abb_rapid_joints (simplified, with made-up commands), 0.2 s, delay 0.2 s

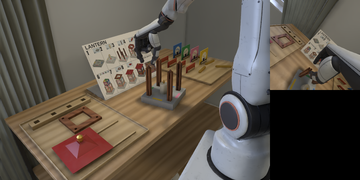R joints 42 2 113 25 49 -78, 526 -274 219, 1 0 -100, 100 0 1, 19, tips 22 38 176, 22 95 178, 9 62 105, -14 58 92, -30 55 85. Torso joints 474. Base. Camera 38 517 585, 51 -71 -49, -83 -56 -6
MoveAbsJ [41.9,2.3,112.5,24.9,48.7,-78.1], v10, fine, tool0;
g_MoveTo 19.5;
Set_thumb [21.6,37.7,176.3];
Set_index [22.0,95.4,178.2];
Set_middle [8.8,61.6,105.0];
Set_ring [-14.0,58.0,92.2];
Set_little [-30.1,55.0,84.9];
Set_torso [474.0];
Set_base [0.0,0.0,0.0];

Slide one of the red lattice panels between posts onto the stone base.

MoveAbsJ [42.0,1.1,109.6,21.0,52.9,-75.7], v80, fine, tool0;
g_MoveTo 18.9;
Set_thumb [21.5,37.8,176.3];
Set_index [21.9,95.3,177.4];
Set_middle [8.4,62.3,104.9];
Set_ring [-14.1,57.6,92.8];
Set_little [-29.5,55.0,85.0];
Set_base [0.2,0.0,0.0];
